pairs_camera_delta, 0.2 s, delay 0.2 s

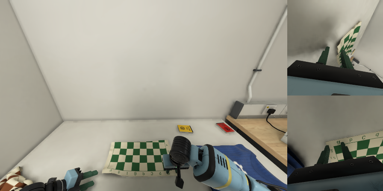R 145 383 489, 0 84 55, -100 2 -4, 37. L -243 396 457, 54 32 78, 30 -94 18, 37. Base. Head 0 25. Camera 1441, 0 -91 -42

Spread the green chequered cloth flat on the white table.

R: position x=+0 y=+7 z=+5 | L: position x=+12 y=-2 z=+17 rotation rx=+5.4 ry=+2.9 rz=+7.9 | base forward=+0 left=+0 turn_left=+0.0 | head pan=+0.0 tilt=+0.1
